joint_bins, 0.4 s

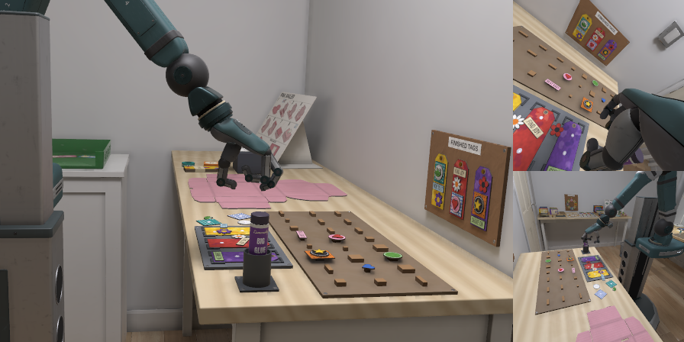R joints 105 11 129 3 0, -47 -459 124, 0 0 -100, -26 -97 0, 26, tips 17 19 106, 17 75 108, 6 44 74. Torso joints 595. Base. Camera -1070 -300 343, 97 -17 -17, -16 -99 4

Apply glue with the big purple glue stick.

127 128 128 128 128 68 128 128 128 128 128 128 128 128 128 128 65 128 128
